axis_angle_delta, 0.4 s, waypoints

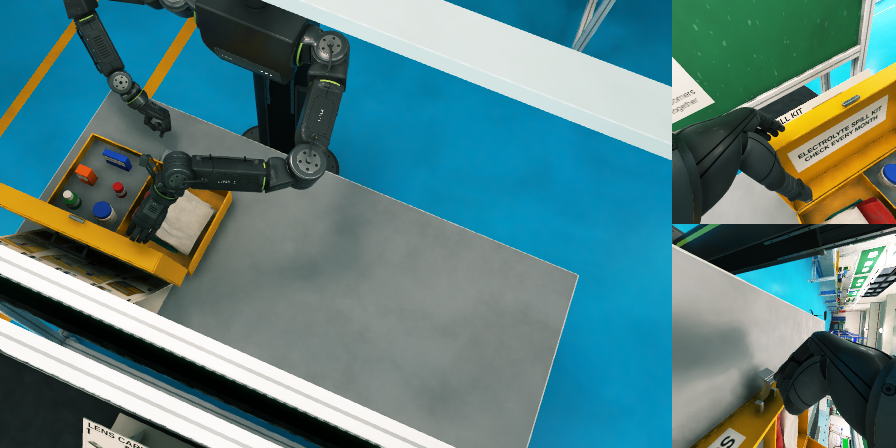R 281 -241 81, 56 27 -78, -51 86 -7, 0, tips 18 37 68, 15 40 104, 5 36 63, -8 34 56, -19 32 51. L 625 -41 377, -2 -35 -94, -100 5 1, 80, tips 13 7 104, 18 -85 105, 4 -86 105, -10 -87 102, -24 -86 86. Base. Camera 1027 550 1894, -36 -10 -93, -40 91 6

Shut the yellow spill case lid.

right position: -1.2 3.0 -2.7; rotation: -0.01 -0.49 0.87 11.4; thumb: 0.0 0.0 0.0; index: 0.0 0.0 0.0; middle: 0.1 0.1 -0.1; ring: 0.0 0.0 0.0; little: 0.0 0.0 0.0
left position: 7.1 0.4 -1.7; rotation: -0.36 -0.19 0.91 3.3; thumb: 0.0 0.0 0.0; index: 0.0 -0.1 0.0; middle: 0.0 -0.1 0.0; ring: 0.0 0.0 0.0
base: 0.0 0.0 0.0
